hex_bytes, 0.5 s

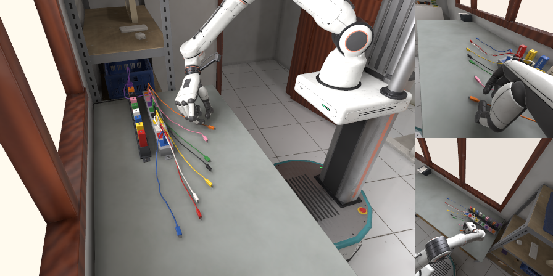R -7 624 931, 41 88 -23, -50 0 -87, 8, tips 24 46 154, 25 88 157, 9 62 105, -14 57 93, -31 56 85. Base. Camera 651, 0 61 80, 100 0 0

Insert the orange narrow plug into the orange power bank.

88B80297F7CA7F9834F11800800800800800800800800800800800800800800800800800800
